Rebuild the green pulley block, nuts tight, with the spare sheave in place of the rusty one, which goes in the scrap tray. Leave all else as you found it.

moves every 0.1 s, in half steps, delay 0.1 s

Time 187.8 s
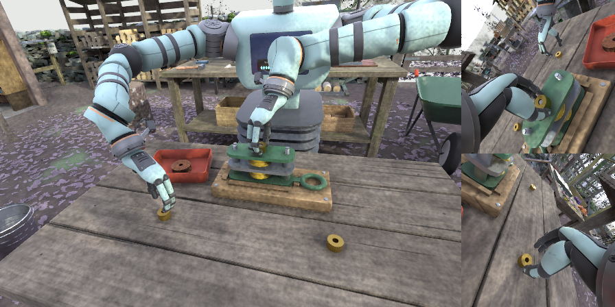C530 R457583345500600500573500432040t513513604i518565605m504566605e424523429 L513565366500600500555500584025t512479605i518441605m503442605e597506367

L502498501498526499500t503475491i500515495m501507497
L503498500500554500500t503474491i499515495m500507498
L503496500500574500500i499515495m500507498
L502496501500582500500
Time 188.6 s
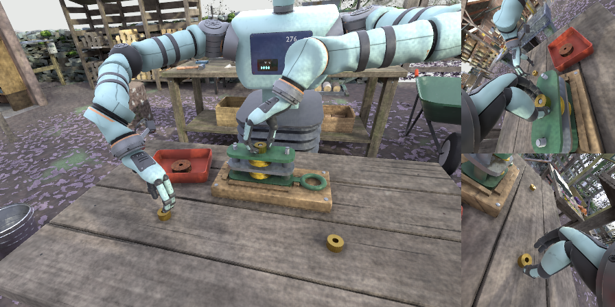C530 R457583345500600500573500432040t513513604i518565605m503566605e423523429 L513565366501600500597499523020t513476604i517443605m503445604e609512368

L502498501500584500500t499489497i500509498m501502500
L502498504500584500500t498492498i500508498
L502498504500584500500
L503498503500584500500t496491498i500510498
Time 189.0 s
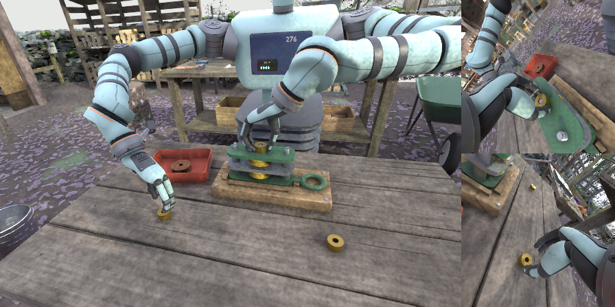C530 R457583345500600500573500432040t513513604i518565605m503566605e423523429 L513565365501600500592499461021t515476604i518442605m503444605e605519367

L503498503500582500500t496490497m500503499
L503498503500566500500t495489496i499510497
L504496501500546500500t496492498i499507498
L502496501497528500500t498497500i500502500m500501500
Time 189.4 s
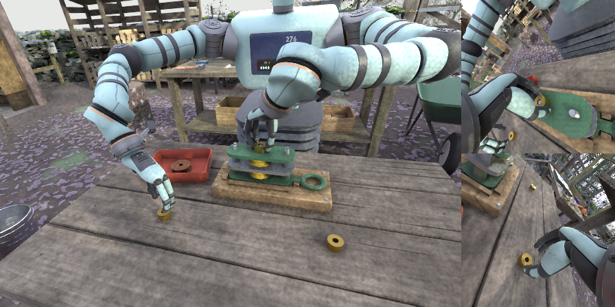C530 R457583345500600500573500432040t513513604i518565605m504566605e423523429 L513565366500600501555500417020t516476604i518443605m503444605e593522367

L500498500498514499500t499501500i500498500m501500500
L502498501498506499500t498502500i501498500m500499500
Lt498502500i500497500m500498500
Lt499502500i500497500m500497500
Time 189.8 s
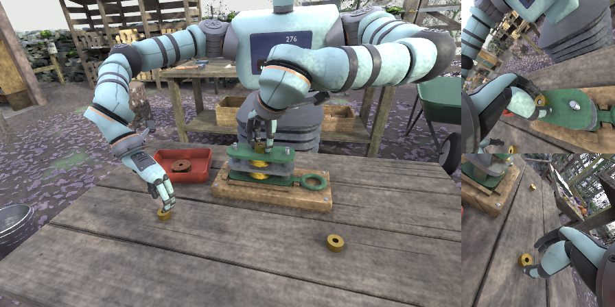C530 R457583345500600500573500432040t513513604i518565605m503566605e424523429 L513565366500600500543500410023t517478604i518441605m503443605e589522367

Lt499506500i500495500m500494500
Lt498506500i500497500
Lt497505500m500497500
L502494501i500499500m500499500
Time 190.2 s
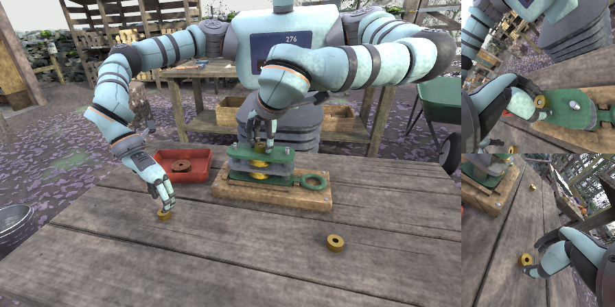C530 R457583345500600500573500432040t513513604i518565605m504566605e423523429 L513565366500600500543500410033t515483604i518437605m503437605e589522367

L502482501t498503500i500497500m501498500
L504470498500498500500t499503500
L512466489500488500500i500498500
L519468477500478500500m500499500
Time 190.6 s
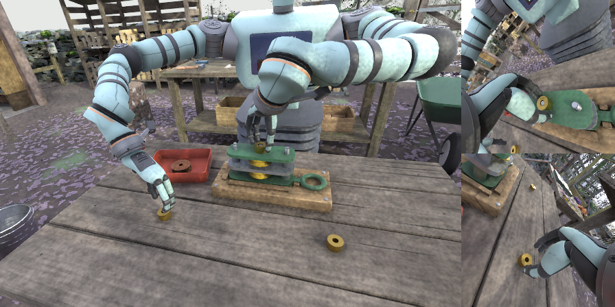C530 R457583345500600500573500432040t513513604i518565605m503566605e423523429 L513562365500600500543500410038t513486604i518435605m504435605e589520367

L526478467500470500500
L528488461500466500500
L531494458500464500500
L531496458499462502500
